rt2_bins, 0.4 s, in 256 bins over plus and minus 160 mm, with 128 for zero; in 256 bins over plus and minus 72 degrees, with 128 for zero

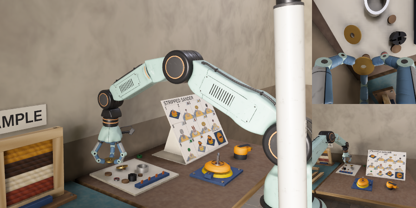R 637 -25 906, 1 0 -100, -57 82 -1, 42, tips 0 -30 132, 24 14 132, -25 14 132. Base. Camera -204 850 1365, 57 -80 -18, -81 -59 3

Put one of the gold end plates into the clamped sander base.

0 76 79 160 128 128 119 207 128 128 128 128 128 128 128 128 128 128 128 128
